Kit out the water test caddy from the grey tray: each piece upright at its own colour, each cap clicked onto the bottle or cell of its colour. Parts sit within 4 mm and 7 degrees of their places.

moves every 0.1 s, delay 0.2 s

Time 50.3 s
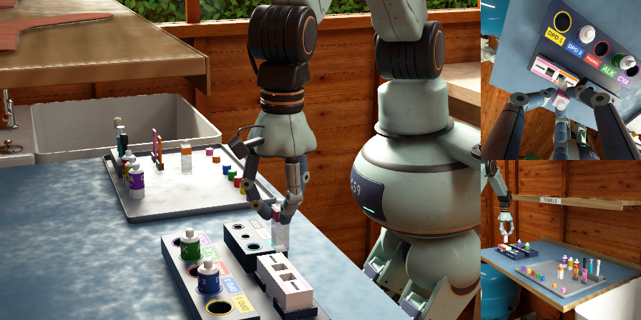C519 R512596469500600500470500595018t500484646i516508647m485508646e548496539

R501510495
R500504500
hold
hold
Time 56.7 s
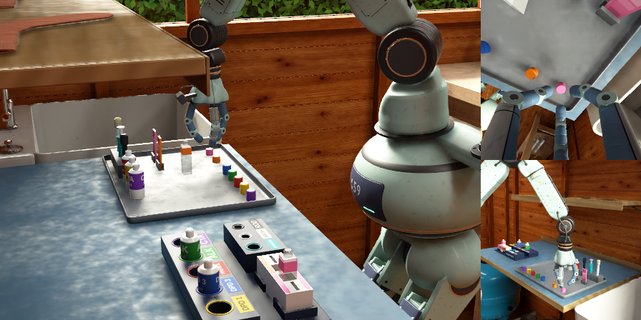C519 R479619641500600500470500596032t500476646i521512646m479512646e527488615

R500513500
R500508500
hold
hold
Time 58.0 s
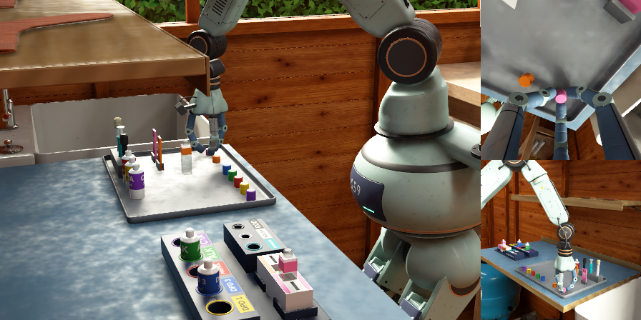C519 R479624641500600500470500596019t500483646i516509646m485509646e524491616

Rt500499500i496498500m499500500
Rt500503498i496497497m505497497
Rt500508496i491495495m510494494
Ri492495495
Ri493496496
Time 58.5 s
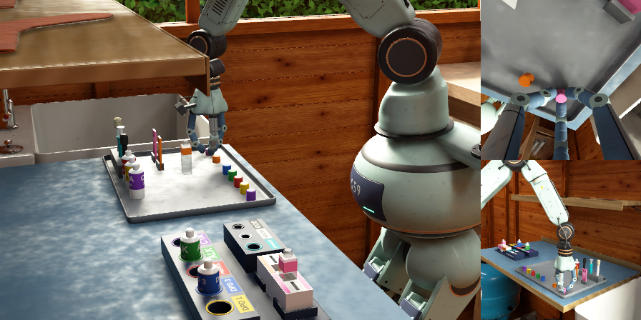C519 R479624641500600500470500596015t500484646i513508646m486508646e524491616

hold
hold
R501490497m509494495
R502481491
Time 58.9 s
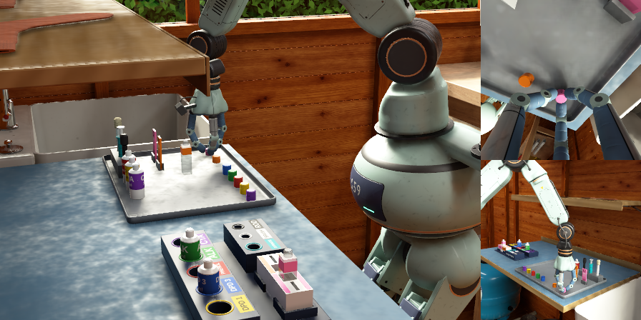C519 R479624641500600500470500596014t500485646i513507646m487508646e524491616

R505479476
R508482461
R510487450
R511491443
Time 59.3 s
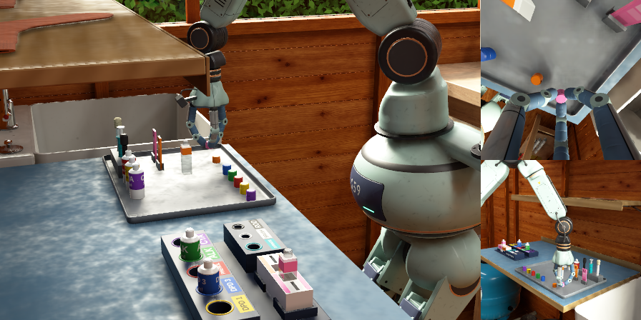C519 R480617634500600500470499596014t500485646i513507646m487508646e530485610

R511493442i492496496m509493495
R512493441t500508496i490495495m510492494
R512493441t500509496i489494494m512491493
R511494441t500510496
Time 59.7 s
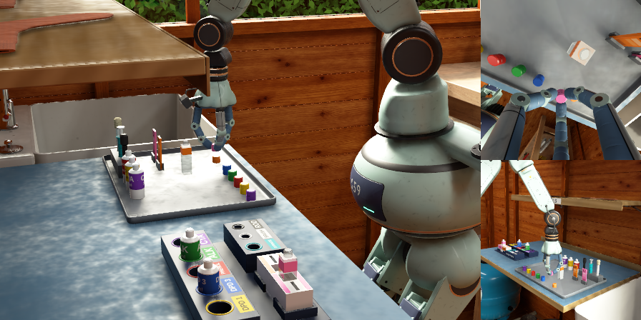C519 R485613609500600501470499595014t500485646i513508646m487508646e536479598

R511494441m513492493
R512494440
R512494441t500510495i489493494
R511493441
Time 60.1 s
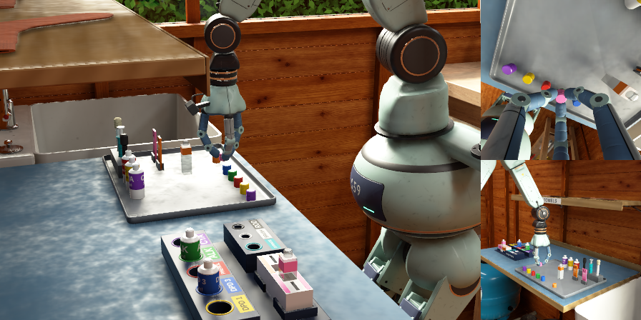C519 R490610584500600501470499595014t500485646i513508646m487508646e542477588

R511493441500500499500
R511494442
R511494441
R512493440
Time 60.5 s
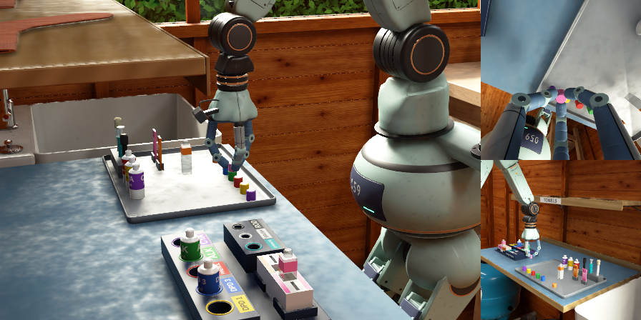C519 R495607558500600502470498595013t500486646i513507646m487508646e545477579

R512494441
R511494441
R511494440
R511494441
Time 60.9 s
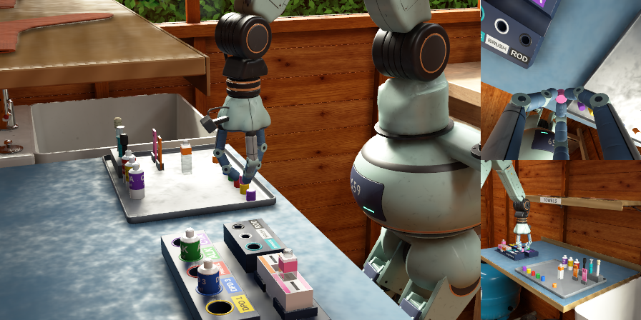C519 R500604533500600502470498595013t500486646i513507646m487508646e546479569

R512493442
R512493442i489494494m512490493
R511494441t500508496i491495495m510491494
R511494441t500509495i490494494m511491493
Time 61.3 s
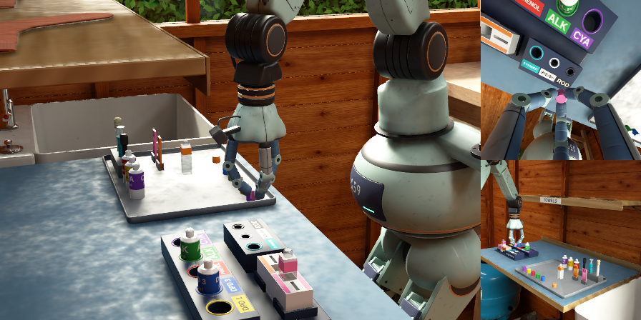C519 R505601507500600502470498595013t500486646i513507646m487508646e546484557

R511494443t500508496i491495495m510492494
R511494447t500510495i490494494m512492493
R510496453500500500500
R508499461t500509496i492495496m511493494
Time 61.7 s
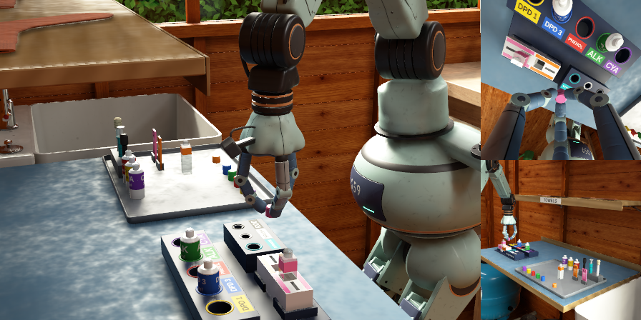C519 R510599481500600502470498595014t500485646i512508645m487507646e547493543

R506505471t500507497i493496497m509493495
R503508482i494496497m509494495
R501506491
hold
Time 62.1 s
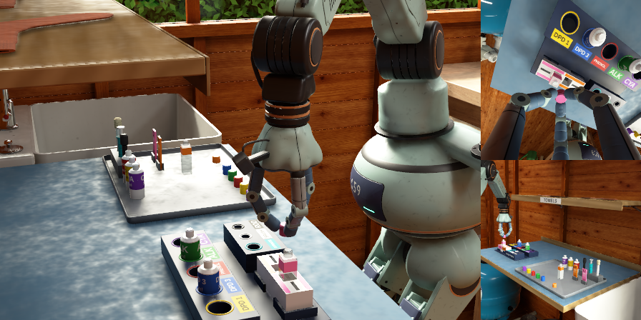C519 R513600466500600503470497595014t500485646i513508646m487507646e547501535

hold
hold
hold
R500503501499500500500
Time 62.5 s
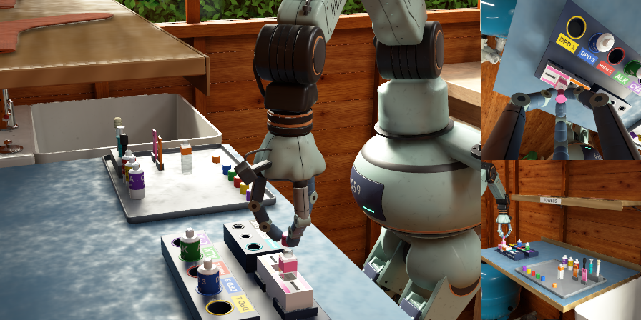C519 R513600465500600502470498595014t500485646i513507646m487508646e547501534

R500506501
R500507500
R500507500
R500507500
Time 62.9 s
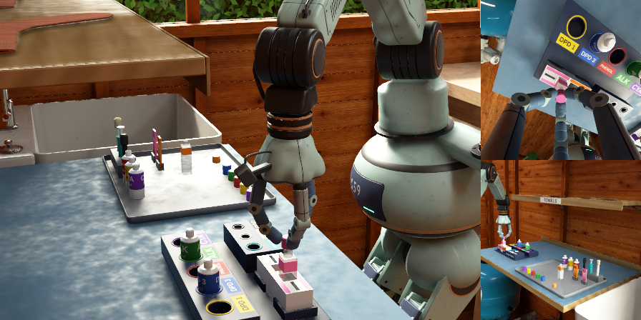C519 R513602465500600502470499595014t500485646i513507646m487508646e547502534

R500507501
R500505501
R500502500
hold
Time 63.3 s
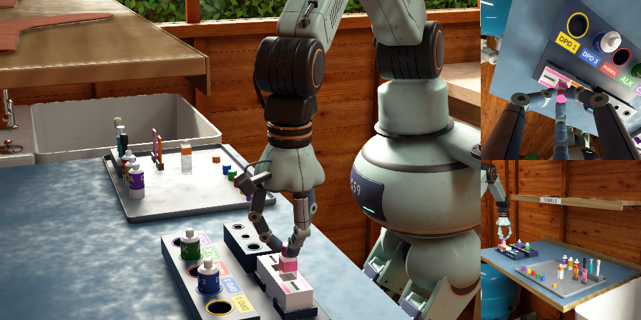C519 R513605465500600501470499595014t500485646i513507646m487507646e547502534

Rt499509496i491494496m510493495
R500501500500500499500t500507497i493495497m508494496
Rt500502499i498498499m503498499
R500500500t500499500i501501500m499501500
Rt500497500i503502500m497502500
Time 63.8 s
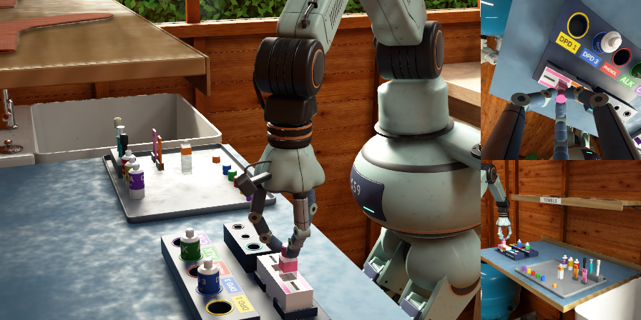C519 R513605465501600501470499595014t500485646i513507646m487508646e546503534

R501498500
R500491500
R499484503t500499500
R494484514t500499500i501501500m499500500
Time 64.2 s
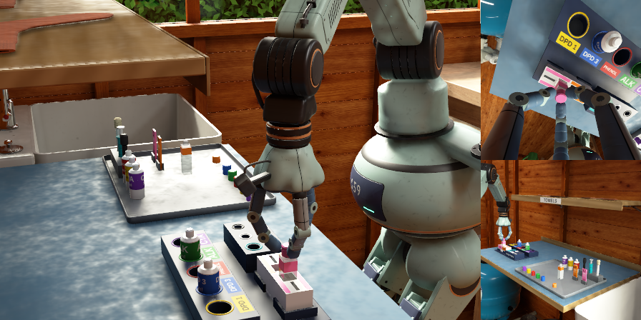C519 R513604465501600502470499595020t500482646i516509646m484509646e547502534

R489488528t500499500
R483493541t500499500
R479498550
R478500555
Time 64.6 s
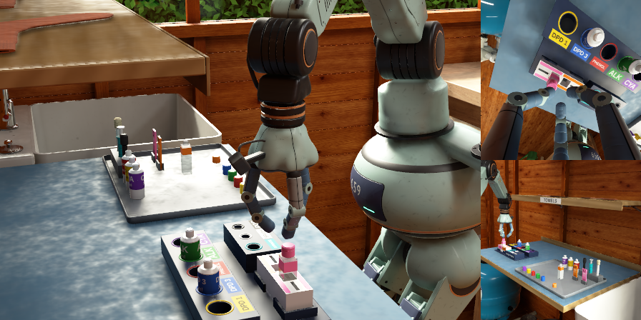C519 R510598473501600501470499595022t500481646i517510646m483509646e546494542

R478500556
R478500555
R477501556
R477501555500501501500
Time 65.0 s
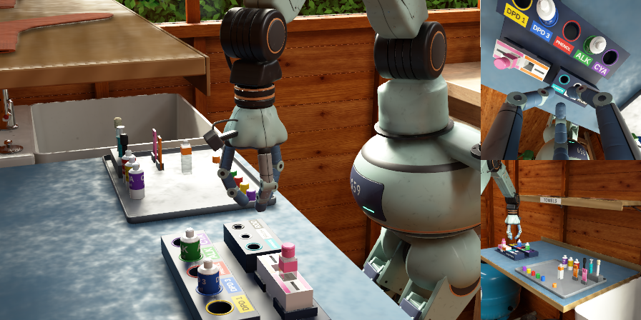C519 R500598497501600501470500595023t500480646i517510646m483509646e544486556

R477501556
R478500555
R478500555
R477501556
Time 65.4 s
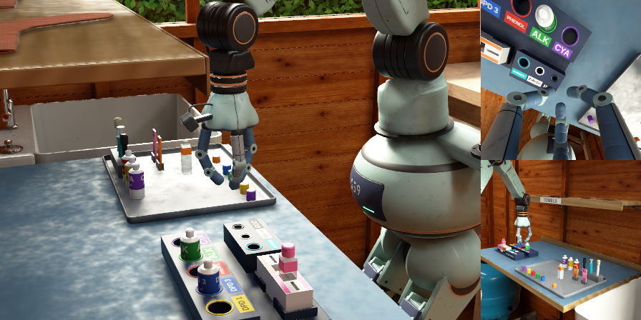C519 R491598522501600500471500596023t500480646i517510646m483509646e542482568

R477501556
R478501555
R478500555
R477500556
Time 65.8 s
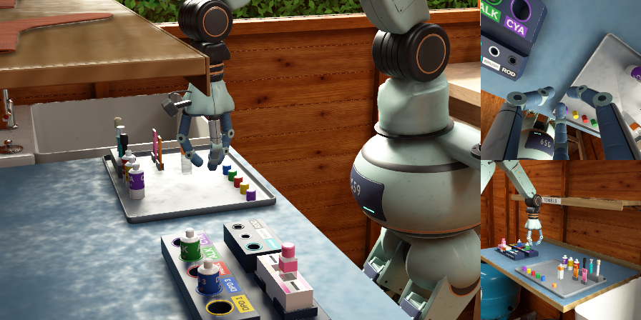C519 R481599546501600500471500596023t500480646i517510646m483509646e539480577

R477500556
R477501555
R477501555
R478501556
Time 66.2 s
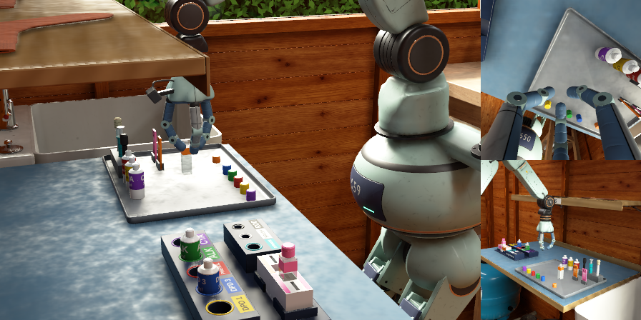C519 R471599571501600500471501596023t500480646i517510646m483509646e535481586

R478501556501501501500
R477501555
R477501555
R478500555
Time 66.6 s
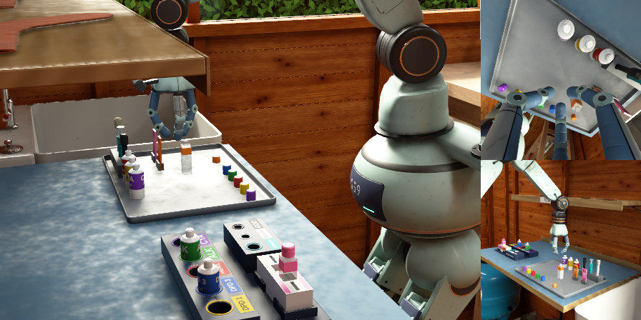C519 R462599595500600500472500596023t500480646i517510646m483509646e530484595

R480500551
R482502545
R485504538
R489508527
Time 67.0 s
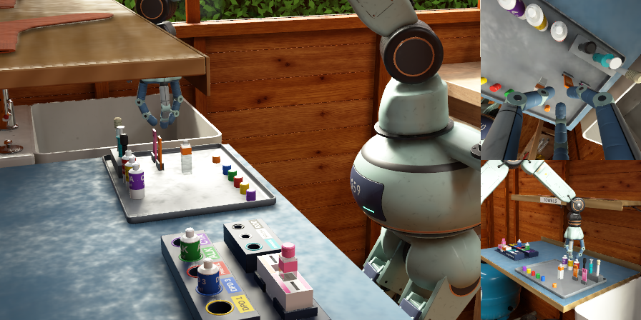C519 R452599618500600500472500596023t500480646i517510646m483509646e523490604

R493510517
R496507508
R499503502500500500500
hold
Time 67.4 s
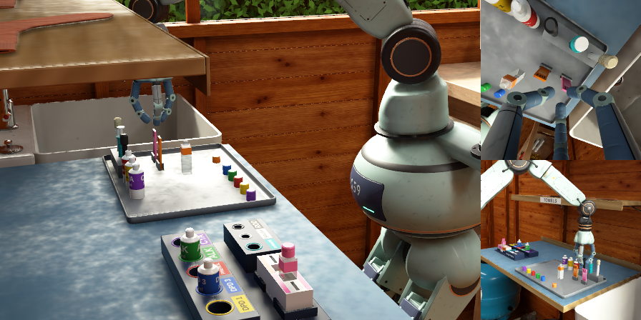C519 R448603629500600500472500596023t500480646i517510646m483509646e519494609

hold
R500504500
R500510499500499500500
R500515499
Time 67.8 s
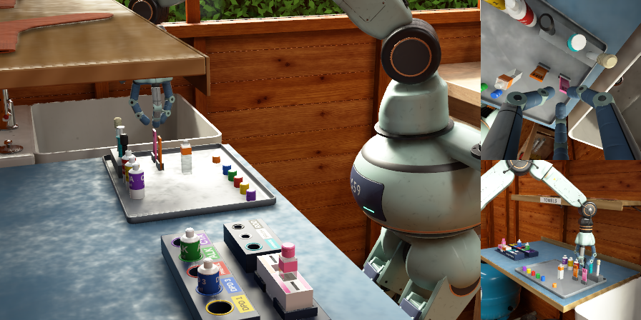C519 R448604629500600500472500596023t500480646i517510646m483509646e519494609

R500516500
R500514500
R500511500
R500506500
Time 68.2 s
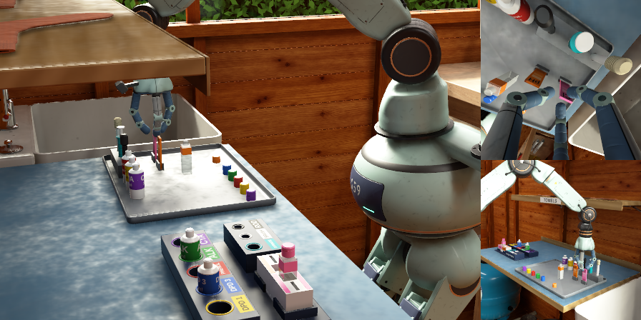C519 R448610629500600500471500596023t500480646i517510646m483509646e516497609

hold
hold
Rt500504500i497498500m504498500
hold
Rt500504500i497498500m504498500
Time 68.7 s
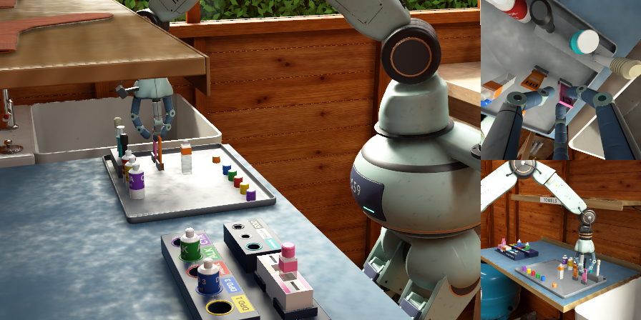C519 R448611629500600500471500596021t500481646i516509646m484509646e516498609

Rt500504500i496498500m504498500
Rt500504500m504498500
Rt500504500i496498500m504498500
Rt500504500i496498500m504498500
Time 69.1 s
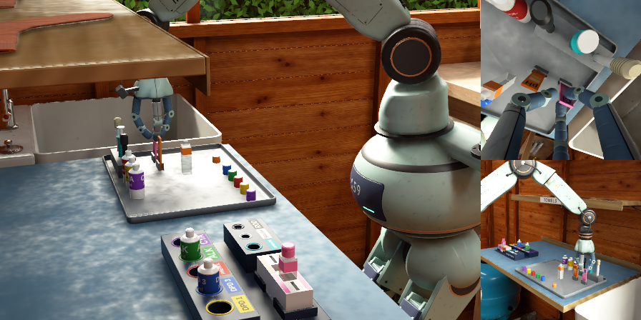C519 R448611629500600500471500596011t500487646i512507646m489507647e516498609

Rt500504500i496498500m504497500
Rt500504500i496498500m504497500
Ri501500500m500500499
R500501500t500502498i496497497m505498497
